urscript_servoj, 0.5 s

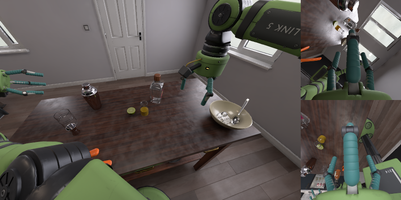R joints 121 2 -96 67 -59 98 -115, 466 43 305, 0 0 -100, 0 -100 0, 102. L joints -51 63 111 61 115 -115 88, 196 637 302, 80 -42 -43, 59 66 46, 71. Torso joints 789. Camera 122 43 544, 63 38 -67, 51 -86 0
servoj([2.1200, 0.0388, -1.6788, 1.1749, -1.0315, 1.7058, -1.9987]) # right
rq_move(0) # right
servoj([-0.8864, 1.0927, 1.9366, 1.0716, 1.9993, -2.0101, 1.5274]) # left
rq_move(77) # left
set_torso([0.789])

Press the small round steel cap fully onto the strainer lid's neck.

halt
